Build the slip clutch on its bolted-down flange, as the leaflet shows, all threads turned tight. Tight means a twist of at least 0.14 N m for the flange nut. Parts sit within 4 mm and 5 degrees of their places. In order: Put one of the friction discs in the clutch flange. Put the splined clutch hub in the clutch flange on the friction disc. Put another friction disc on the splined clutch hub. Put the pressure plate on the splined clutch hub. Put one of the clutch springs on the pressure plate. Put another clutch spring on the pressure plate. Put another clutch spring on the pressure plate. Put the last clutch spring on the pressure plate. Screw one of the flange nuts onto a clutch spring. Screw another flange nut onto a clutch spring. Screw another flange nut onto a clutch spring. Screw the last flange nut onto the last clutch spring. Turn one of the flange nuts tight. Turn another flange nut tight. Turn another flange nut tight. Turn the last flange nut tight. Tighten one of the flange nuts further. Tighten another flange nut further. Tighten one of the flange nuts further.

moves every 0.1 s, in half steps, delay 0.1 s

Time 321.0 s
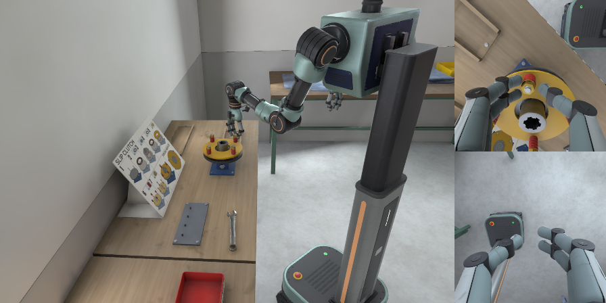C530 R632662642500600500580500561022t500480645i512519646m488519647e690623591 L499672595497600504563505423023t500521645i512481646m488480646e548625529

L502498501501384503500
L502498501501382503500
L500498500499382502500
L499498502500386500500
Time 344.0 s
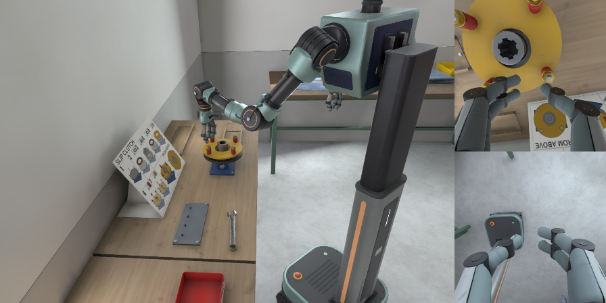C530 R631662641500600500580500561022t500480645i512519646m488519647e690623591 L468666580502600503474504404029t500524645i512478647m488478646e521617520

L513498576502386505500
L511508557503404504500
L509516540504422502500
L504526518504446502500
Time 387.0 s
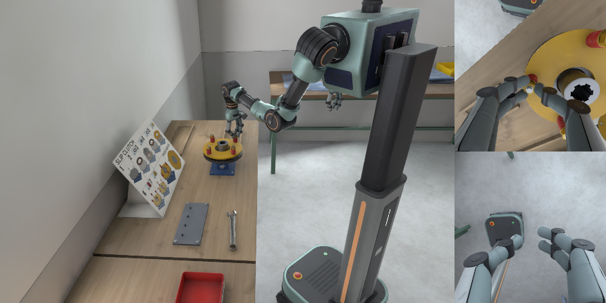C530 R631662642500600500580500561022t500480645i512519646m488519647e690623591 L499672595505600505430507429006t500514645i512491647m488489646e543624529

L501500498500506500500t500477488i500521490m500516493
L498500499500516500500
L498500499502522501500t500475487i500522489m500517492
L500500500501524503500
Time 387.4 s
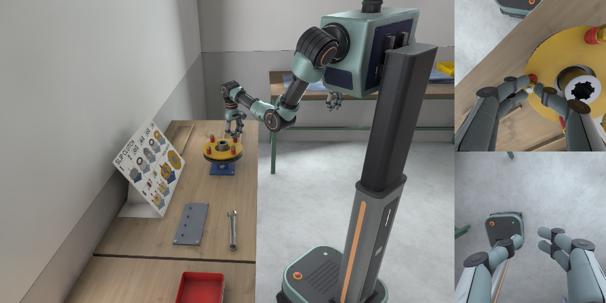C530 R631662642500600500580500561022t500480645i512519646m488519647e690623591 L499672596506600504425507434006t500513645i512491647m488490646e543624529

L500500500499520502500t500474485i500524487m500518491
hold
Lt500472484i500525486
Li500526486m500519490
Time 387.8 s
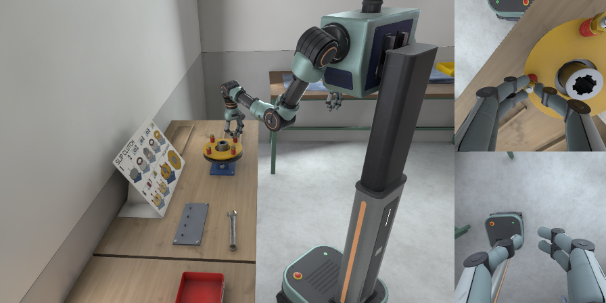C530 R631662642500600500580500561022t500480645i512519646m488519647e690623591 L499672596506600503419507442006t500513645i512491647m488490646e542623530

hold
Lt500471483i500527485m500520489
hold
Lt500482492i500516493m500512495
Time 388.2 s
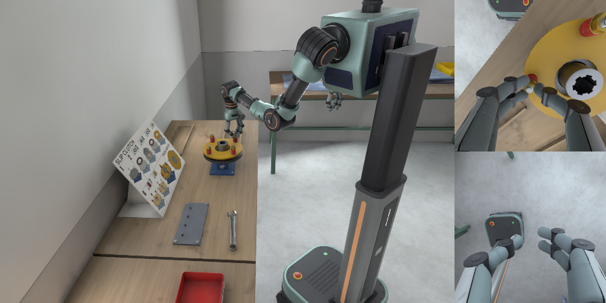C530 R631662642500600500580500561022t500480645i512519646m488519647e690624591 L499672596506600503419507442006t500513645i512491647m488490646e542623530

L501500498501504503500t500498500i500502500m500501500
L501498498t500501500i500499500m500499500
Lt500503500i500497500m500497500
L501494498500500500500t500503499i500496499m500497499
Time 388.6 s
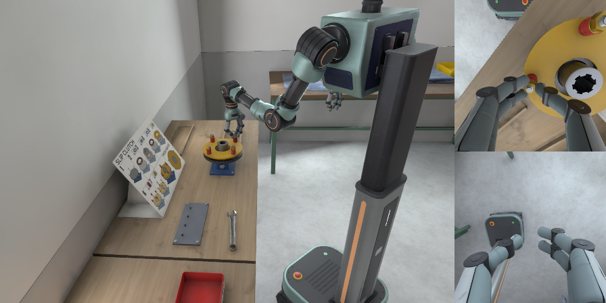C530 R631662642500600500580500561022t500480645i512519646m488519647e690624591 L499672596505600504418506443010t500516646i512490647m488488647e543623530

L499486497t500506499i500489499m500493499
L497476496502498501500t500510500i500488500m500490500
L496468495500494500500t500507500i500491500m500492500
L482472482500492500500t500502500
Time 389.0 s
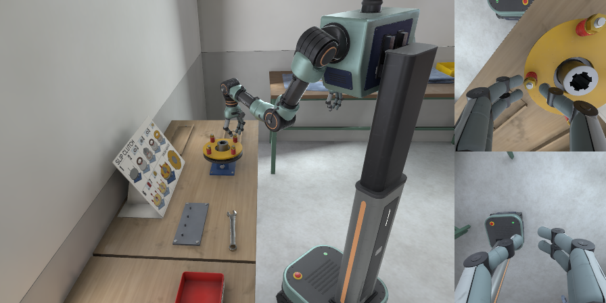C530 R631662642500600500580500561022t500480645i512519646m488519647e690623591 L498669595505600504419507442026t500523645i512480647m488480646e543623530

L455484461500490500500t500499500m500499500
L430494439500486500500
L414498427500484500500
L409500419500484500500
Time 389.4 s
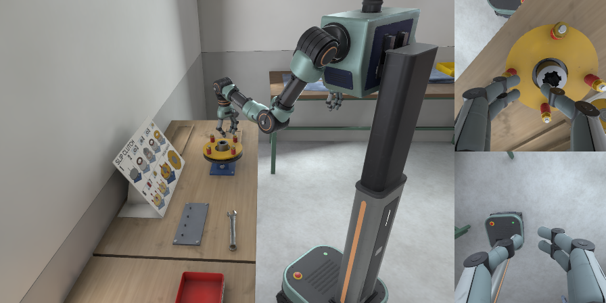C530 R632662642500600500580500561022t500480645i512519646m488519647e690623591 L488666587505600504424506435029t500524645i512477647m488478646e535623524

L411500420500484500500
L423504431500486500500
L444512451500488500500
L468522470500492500500
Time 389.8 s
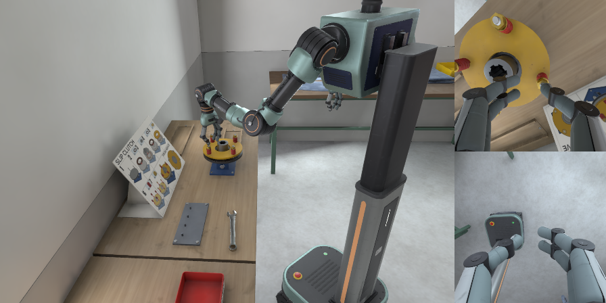C530 R631662641500600500580500561022t500480645i512519646m488519647e690623591 L470667571505600505432507427029t500524645i512477647m488478646e522619511

L489528487502494501500
L499526497
L503512499
L503502499
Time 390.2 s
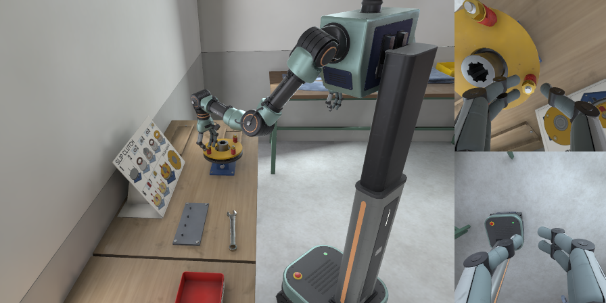C530 R631662642500600500580500561022t500480645i512519646m488519647e690623591 L467673569505600505435507425029t500524645i512477647m488478646e520619508

hold
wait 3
L502498501
hold
hold
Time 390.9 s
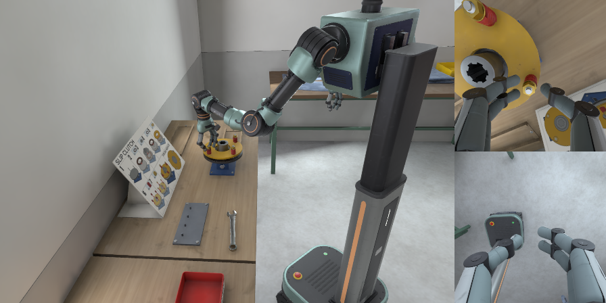C530 R631662642500600500580500561022t500480645i512519646m488519647e690623591 L467673569504600505434507425029t500524645i512477647m488478646e520619509

hold
L502496496500484500500t500495500i500505500m500504500
L504496497500472500500
L504498497500480500500i500505500m500504500
Lt500495500i500505500m500504500
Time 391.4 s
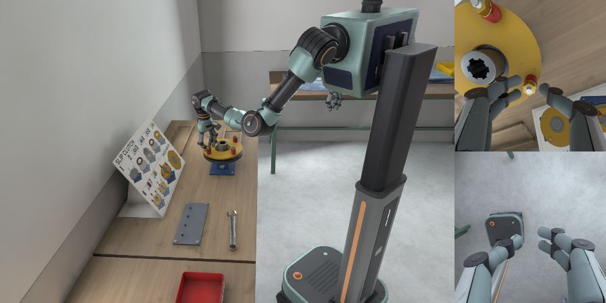C530 R631662642500600500580500561022t500480645i512519646m488519647e690623591 L467673569504600506443507418023t500520645i512480647m488480646e520619508

L501498498i500505500m500504500
Lt500496500i500505500m500504500
Lt500501500i500505500m500504500
Lt500501500i500505500m500504500
